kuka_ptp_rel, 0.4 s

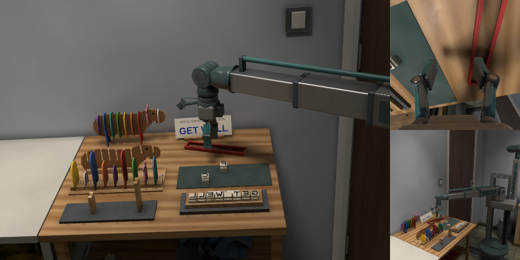R joints 37 89 186 186 0 -90 163, 716 -500 69, 0 0 -100, -34 -94 0, 60. Torso joints 615. Camera 765 1056 891, 0 -89 -45, -100 4 -7

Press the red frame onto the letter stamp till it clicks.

PTP_REL {A1 2.11, A2 -0.23, A3 6.8, A4 6.8, A5 -0.04, A6 0.40, A7 -0.15}
